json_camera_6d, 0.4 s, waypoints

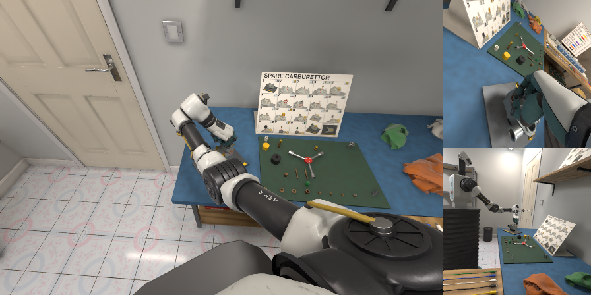R 10 -17 793, 0 65 76, 99 11 -9, 3, tips 17 34 106, 18 60 107, 6 43 73, -10 40 65, -21 39 59. Base. Head -26 49. Camera 694, 0 -65 -76
{"arm": {"position": [0.010, -0.017, 0.793], "rotation": [0.141, -0.752, 0.643, 0.990, 0.110, -0.088], "gripper": 0.003, "thumb": [0.017, 0.034, 0.106], "index": [0.018, 0.060, 0.107], "middle": [0.006, 0.043, 0.073], "ring": [-0.010, 0.040, 0.065], "little": [-0.021, 0.039, 0.059]}, "base": [0.000, 0.000, 0.000], "head": [-0.448, 0.851]}

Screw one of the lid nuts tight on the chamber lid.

{"arm": {"position": [0.011, -0.018, 0.795], "rotation": [-0.406, -0.697, 0.591, 0.914, -0.301, 0.273], "gripper": 0.004, "thumb": [0.017, 0.034, 0.107], "index": [0.018, 0.061, 0.108], "middle": [0.006, 0.043, 0.073], "ring": [-0.010, 0.040, 0.065], "little": [-0.021, 0.039, 0.059]}, "base": [0.000, 0.000, 0.000], "head": [-0.446, 0.851]}
